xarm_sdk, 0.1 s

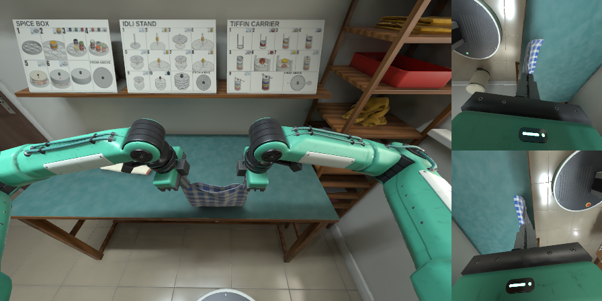R 437 -65 1058, 17 10 -98, -98 -3 -18, 3. L 439 126 1058, 17 -21 -96, 98 -4 18, 3. Base. Head 0 42. Camera 139 1 1470, 74 0 -67, 0 -100 0
right.set_servo_cartesian([437.3, -64.6, 1058.1, -169.7, 5.5, -87.2])
right.set_gripper_position(20)
left.set_servo_cartesian([438.5, 126.3, 1058.1, 169.2, 11.2, 85.4])
left.set_gripper_position(20)
base.move(0.0, 0.0, 0.0)
head.move(0.0, 42.0)

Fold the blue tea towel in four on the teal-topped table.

right.set_servo_cartesian([430.0, -74.3, 1081.4, -171.8, 5.6, -87.4])
right.set_gripper_position(12)
left.set_servo_cartesian([432.1, 116.7, 1082.3, 171.3, 11.4, 85.8])
left.set_gripper_position(7)
